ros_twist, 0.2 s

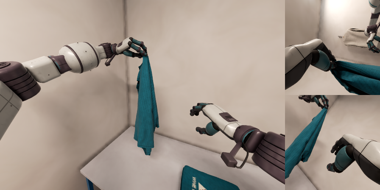R 590 -97 560, 72 30 -63, 58 25 78, 50, tips 22 22 154, 30 93 154, 6 93 155. L 719 200 883, 44 -83 -35, 61 56 -56, 0, tips 24 -48 154, 31 -67 156, 6 -61 154. Base. Head 17 14. Camera 134 28 786, 93 29 -25, 30 -96 0

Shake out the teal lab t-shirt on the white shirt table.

right_twist: {linear: {x: 0.000, y: 0.000, z: 0.000}, angular: {x: 0.00, y: 0.00, z: 0.00}}
right_gripper: {position: 0.051}
right_thumb: {thumb_x: 0.000, thumb_y: 0.000, thumb_z: 0.000}
right_index: {index_x: 0.000, index_y: 0.000, index_z: 0.000}
right_middle: {middle_x: 0.000, middle_y: 0.000, middle_z: 0.000}
left_twist: {linear: {x: -0.019, y: -0.015, z: -0.007}, angular: {x: 0.21, y: -0.51, z: -0.50}}
left_gripper: {position: 0.000}
left_thumb: {thumb_x: 0.000, thumb_y: 0.000, thumb_z: 0.000}
left_index: {index_x: 0.000, index_y: 0.000, index_z: 0.000}
left_middle: {middle_x: 0.000, middle_y: 0.000, middle_z: 0.000}
cmd_vel: {linear: {x: 0.000, y: 0.000}, angular: {z: 0.00}}
head: {pan: 0.00, tilt: 0.00}
